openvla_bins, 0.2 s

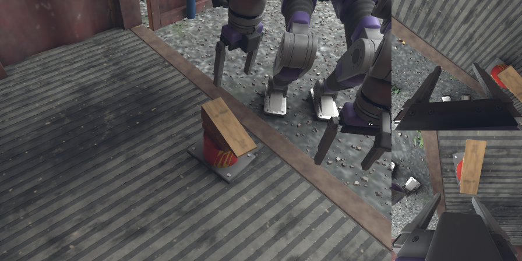R 90 -133 721, -5 60 80, -85 39 -35, 80. L 291 60 592, 0 67 74, -99 -10 9, 80. Camera 691, 0 -67 -74

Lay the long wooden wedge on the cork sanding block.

131 119 129 128 128 128 254 128 128 128 128 128 128 255
